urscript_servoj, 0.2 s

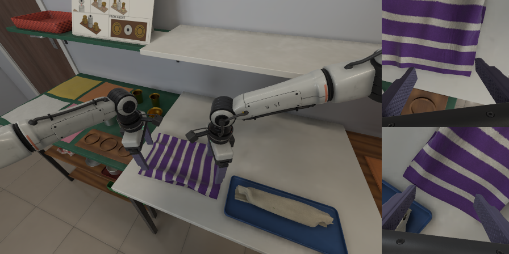R joints 99 30 -122 101 -88 62 -21, 446 -152 858, 1 -2 -100, 100 -1 1, 103. L joints 75 21 -87 74 78 -79 -46, 541 87 859, 4 -7 -100, -99 16 -5, 103. Torso joints 403. Base. Head -10 45. Camera 150 -14 1374, 70 -12 -71, -17 -99 0
servoj([1.7285, 0.5294, -2.1359, 1.7617, -1.5383, 1.0871, -0.3667]) # right
rq_move(50) # right
servoj([1.3123, 0.3644, -1.5179, 1.2934, 1.3554, -1.3861, -0.7994]) # left
rq_move(49) # left
set_torso([0.403])
set_base([0.000, 0.000, 0.0000])
set_head([-0.1731, 0.7847])

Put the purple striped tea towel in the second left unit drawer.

servoj([1.7280, 0.4939, -2.1108, 1.6903, -1.5012, 1.1170, -0.5314]) # right
rq_move(58) # right
servoj([1.3218, 0.4126, -1.5229, 1.4059, 1.3522, -1.3634, -0.5947]) # left
rq_move(59) # left
set_torso([0.401])
set_base([0.000, 0.000, -0.0001])
set_head([-0.1717, 0.7857])
